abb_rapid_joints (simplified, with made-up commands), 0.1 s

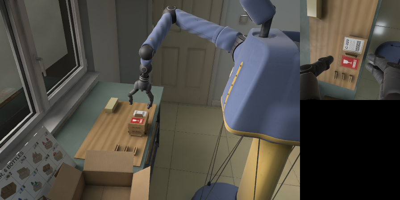R joints 105 36 -115 120 -68 -6 -15, 684 -140 213, 15 2 -99, -98 -12 -15, 96, tips 0 -60 177, 15 59 178, -15 59 178. Torso joints 739. Base. Camera 396 1185 1060, 14 -84 -52, -99 -17 1
MoveAbsJ [105.2,35.6,-115.0,119.8,-67.9,-5.8,-15.0], v10, fine, tool0;
g_MoveTo 96.1;
Set_thumb [0.0,-60.0,176.7];
Set_index [15.2,58.5,178.2];
Set_middle [-15.2,58.6,178.2];
Set_torso [738.9];
Set_base [0.0,0.0,0.0];

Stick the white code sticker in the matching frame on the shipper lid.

MoveAbsJ [106.5,35.5,-115.1,122.9,-67.4,-8.1,-14.6], v150, fine, tool0;
g_MoveTo 100.0;
Set_thumb [0.0,-62.2,176.5];
Set_index [15.2,60.6,178.0];
Set_middle [-15.2,60.8,178.0];
